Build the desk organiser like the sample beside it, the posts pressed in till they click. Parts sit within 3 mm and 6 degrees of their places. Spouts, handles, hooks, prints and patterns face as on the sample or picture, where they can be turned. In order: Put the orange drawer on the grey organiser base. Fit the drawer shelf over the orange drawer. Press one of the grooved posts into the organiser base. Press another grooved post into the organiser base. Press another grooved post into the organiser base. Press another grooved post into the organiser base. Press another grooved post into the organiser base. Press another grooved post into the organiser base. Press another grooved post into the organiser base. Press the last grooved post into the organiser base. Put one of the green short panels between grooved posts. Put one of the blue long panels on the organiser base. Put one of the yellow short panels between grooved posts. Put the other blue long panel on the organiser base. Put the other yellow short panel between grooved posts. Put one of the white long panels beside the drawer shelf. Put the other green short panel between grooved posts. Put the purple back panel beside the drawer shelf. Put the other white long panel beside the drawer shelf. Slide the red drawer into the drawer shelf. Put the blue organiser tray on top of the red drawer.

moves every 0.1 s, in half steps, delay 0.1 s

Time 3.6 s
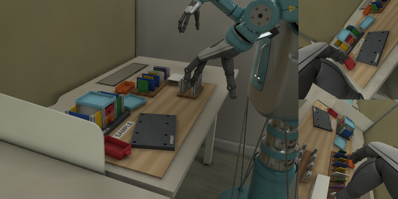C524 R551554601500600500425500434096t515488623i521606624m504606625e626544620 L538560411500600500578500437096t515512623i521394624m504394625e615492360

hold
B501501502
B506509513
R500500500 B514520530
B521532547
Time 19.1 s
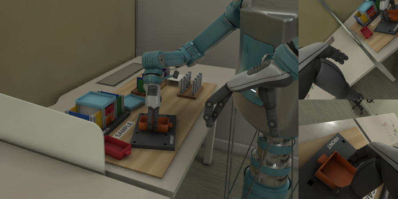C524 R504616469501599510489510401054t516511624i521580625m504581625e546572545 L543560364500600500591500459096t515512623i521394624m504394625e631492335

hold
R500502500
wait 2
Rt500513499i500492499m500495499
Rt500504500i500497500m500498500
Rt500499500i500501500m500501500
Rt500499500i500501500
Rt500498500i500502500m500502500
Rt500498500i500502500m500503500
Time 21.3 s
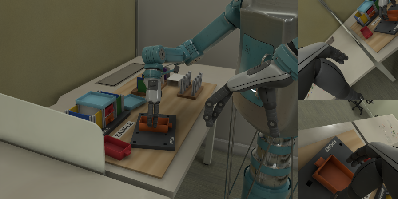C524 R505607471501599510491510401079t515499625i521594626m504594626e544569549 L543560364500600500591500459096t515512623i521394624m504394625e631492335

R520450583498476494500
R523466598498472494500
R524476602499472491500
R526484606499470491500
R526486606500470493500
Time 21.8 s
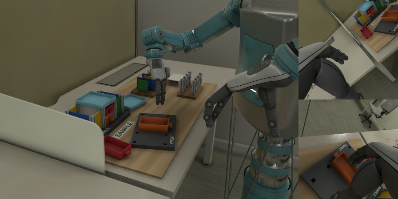C524 R510597491503600509510508401079t515499625i521594626m504594626e548562563 L543560364500600500591500459096t515512623i521394624m504394625e631492335

R526492606500470493500
R526494606499470491500
R526496606502470492500
R525498604502470492500
R525500604502470492500
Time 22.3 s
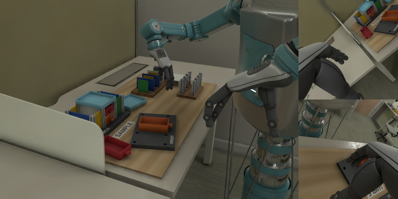C524 R517595519507599509537506407079t515499625i521594626m504594626e557552578 L543560364500600500591500459096t515512623i521394624m504394625e631492335

R526502606502470492500
R525502604503470493500
R525502604503470493500
R525502604503470493500
R525504604504470492500
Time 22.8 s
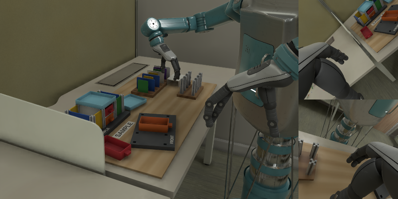C524 R524595550510599513564503423079t515499625i521594626m504594626e565542587 L543560364500600500591500459096t515512623i521394624m504394625e631492335

R526506603505470494500
R526508603504470495500
R526510603504470495500
R525512604505470494500
R524522600505470494500
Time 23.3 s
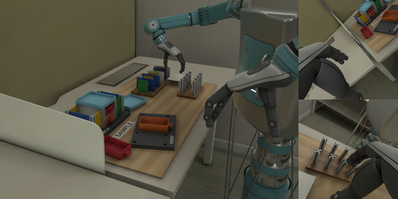C524 R531596574511598517580501441079t515499625i521594626m504594626e569536591 L543560364500600500591500459096t515512623i521394624m504394625e631492335

R523534591507474496500
R513550559503484498500
R506560523502492499500
R499554503
R499538498
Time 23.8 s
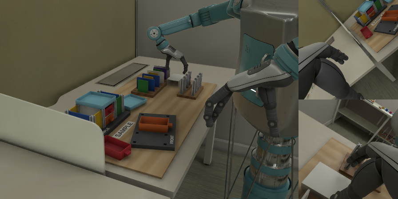C524 R535606593512597522590499456079t515499625i521594626m504594626e571537591 L543560364500600500591500459096t515512623i521394624m504394625e631492335

R499520498
hold
hold
hold
R497508502
R495516503501500502500
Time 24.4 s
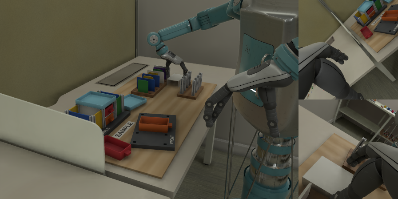C524 R535612593511597523590500456079t515499625i521594626m504594626e570540589 L543560364500600500591500459096t515512623i521394624m504394625e631492335

R497524502
R498526501
R500524500
R500518500
R500510500
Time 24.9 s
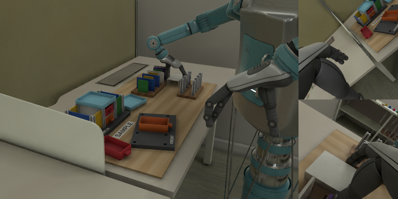C524 R534618594511597523590501456079t515499625i521594626m504594626e568544588 L543560364500600500591500459096t515512623i521394624m504394625e631492335

hold
hold
Rt500502500i500498500m500497500
Rt500504500i500496500m500495500
Rt500504500i500496500
Rt500504500i500496500m500495500
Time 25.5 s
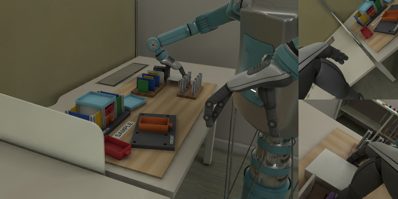C524 R534618594511597523590501456073t515502625i521590626m504590626e568544587 L543560364500600500591500459096t515512623i521394624m504394625e631492335

Rt500504500i500496500m500495500
Rt500504500i500496500m500495500
Rt500504500i500496500m500499500
Rt500504500i500496500
Rt500502500i500499500m500499500
Rt500507500i500496500m500496499
Rt501514500i500492500m500494499
Rt501516499i500490500m500493499
Rt501516499i500489499m500493499
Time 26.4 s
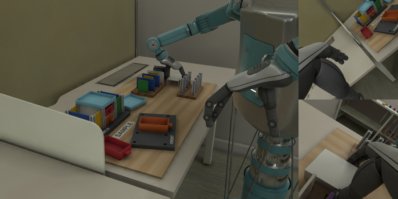C524 R534618594511597523590501456062t515508625i521585626m504586625e568544587 L543560364500600500591500459096t515512623i521394624m504394625e631492335

hold
hold
R500480500
R499456498
R499432498
R498418497
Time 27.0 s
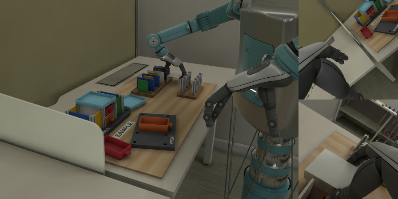C524 R534610594510597523590501456062t515508625i521585625m504585625e570540590 L543560364500600500591500459096t515512623i521394624m504394625e631492335

R494414477499506498500
R486420451499514498500e495472506
R478440425501522497500e482486498
R472460408501528497500e472500490
R469478398498530497500e465510485
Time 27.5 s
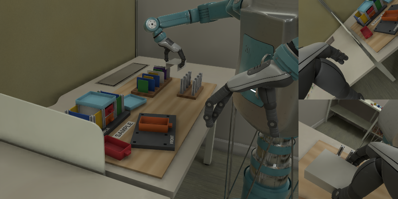C524 R531593582514596522584500446062t515508625i521585625m504585625e569533591 L543560364500600500591500459096t515512623i521394624m504394625e631492335

R468484396496530498500e466516482
R469490393497532499500e464522479
R469492393499532498500e464518479
R469494393499532498500e462518475
R467496394497530499500e465522473
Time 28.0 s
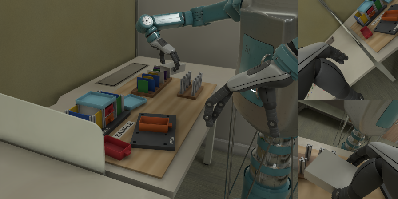C524 R522589551521596516564498423062t515508625i521585625m504585625e558538585 L543560364500600500591500459096t515512623i521394624m504394625e631492335

R468498396497530499500e465526470
R470500395497532499500e467526469
R470502395497532499500e468526466
R470502395497532499500e468524464
R468502396497532499500
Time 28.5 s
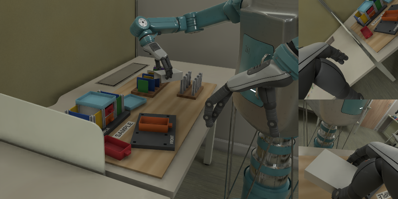C524 R514589523526596508540497409062t515508625i521585625m504585625e548545576 L543560364500600500591500459096t515512623i521394624m504394625e631492335

R468504396497530499500
R470508395497530499500
R470510395497532499500
R470512395497532502500
R469516398497530502500
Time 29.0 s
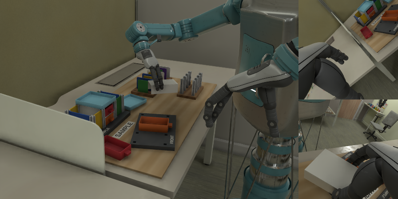C524 R507591497528596499516495401062t515508625i521585625m504585625e542551566 L543560364500600500591500459096t515512623i521394624m504394625e631492335

R470524399498530501500
R471532404498528501500
R478540421498524501500
R483546444498518501500
R490542471498510501500
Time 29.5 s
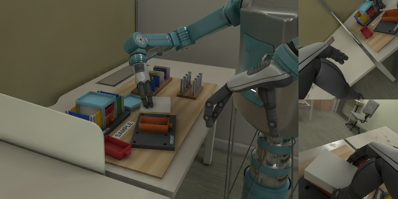C524 R500600472526596491491493401062t515508625i521585625m504585625e536559551 L543560364500600500591500459096t515512623i521394624m504394625e631492335

R497534488
R499520498
hold
hold
hold
R501506502500504500500
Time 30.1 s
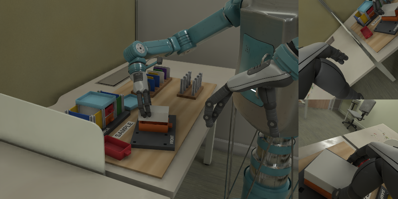C524 R499604470526596490489493401062t515508625i521585625m504585625e537561549 L543560364500600500591500459096t515512623i521394624m504394625e631492335

R502514503500506500500
R502514503
R501512502
R499508498
R498506497
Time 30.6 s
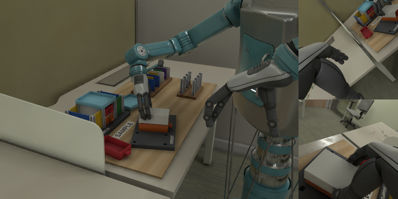C524 R499607470525596489486493401062t515508625i521585625m504585625e538562549 L543560364500600500591500459096t515512623i521394624m504394625e631492335

R498506497503500501500
R499510496507500500500
R501516494511498498500
R500520493513496498500
R499524496
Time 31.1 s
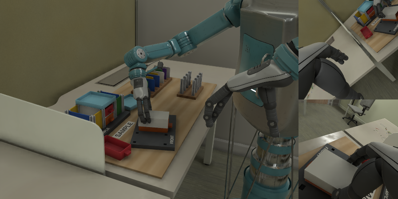C524 R499610470526596495487498401062t515508625i521585625m504585625e537562547 L543560364500600500591500459096t515512623i521394624m504394625e631492335

R499522498
R501518502
R501514502
R500508500502500499500
hold
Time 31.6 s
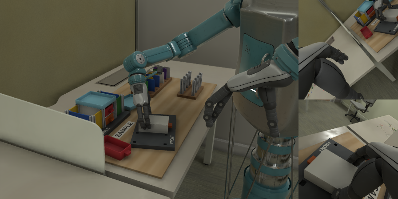C524 R499615469526596498488501401062t515507625i521584625m504585625e537563545 L543560364500600500591500459096t515512623i521394624m504394625e631492335

hold
Rt501512499i499493500m500496500
Rt500504500i500498500m500499500
Rt500499500i500501500m500501500
Rt500499500i500501500m500501500
Rt500498500i500502500m500502500
Rt500498500i500502500m500503500
Rt500495500i500507500m500506500
Rt500495500i500507500m500506500
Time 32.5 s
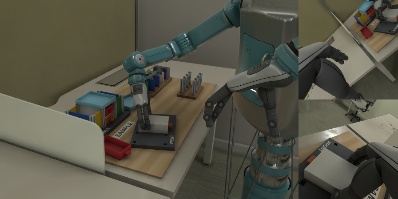C524 R499615469527596499488502401069t516504624i521587625m504588625e536563544 L543560364500600500591500459096t515512623i521394624m504394625e631492335

hold
hold
R500496500
R500474500
R500450500
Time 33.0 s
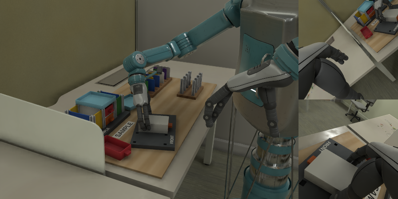C524 R499613469527596499488502401079t515500624i521594625m504593625e536562545 L543560364500600500591500459096t515512623i521394624m504394625e631492335

R500428500
R500420500
R500432500
R500452500
R500476500
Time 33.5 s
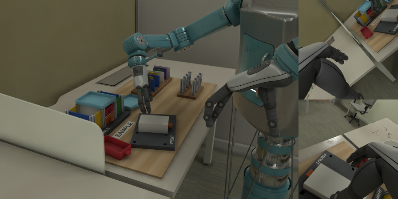C524 R499596469526596499488502401079t516500624i521594625m504593625e533557547 L543560364500600500591500459096t515512623i521394624m504394625e631492335

R500492500
hold
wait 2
Rt499497500i498504500m500488499
Rt499493500i496508500m501462482
R500500500t500490499i495510499m501455463
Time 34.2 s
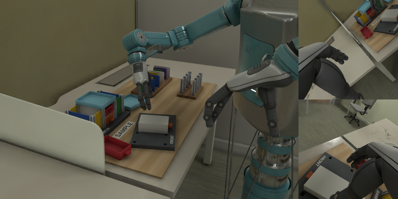C524 R499595469527596499488502401078t515498624i520596625m504586624e533556548 L543560364500600500591500459096t515512623i521394624m504394625e631492335

Rt501491498i496507498m502467456
Rm501486471
Rt500498499
Rm500498493
hold
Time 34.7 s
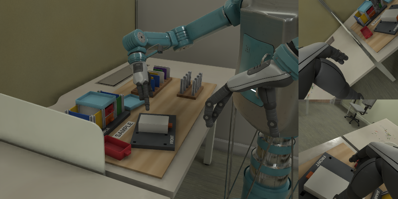C524 R499595469527596499488502401070t515488623i516601625m506544579e533556547 L543560364500600500591500459096t515512623i521394624m504394625e631492335

Rm500500496
hold
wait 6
R507500514499494503500t500512502i500495500
R516500530499488503500t500517502i500490500
R523500548498482504500t500517501i500491500
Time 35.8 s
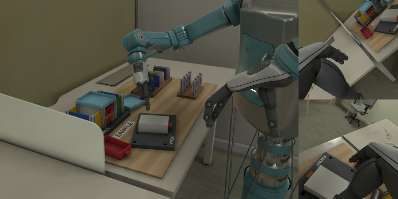C524 R500595470526597499490502401066t515490623i516600626m506544574e533556548 L543560364500600500591500459096t515512623i521394624m504394625e631492335

R528500559496478505500t500512500
R533500570497474507500t500512500i500493499
R536500575499472506500t500514500i500490500
R538500578497470507500t500513500i500489500e531482556
R538500578496470505500t500510500i500489500
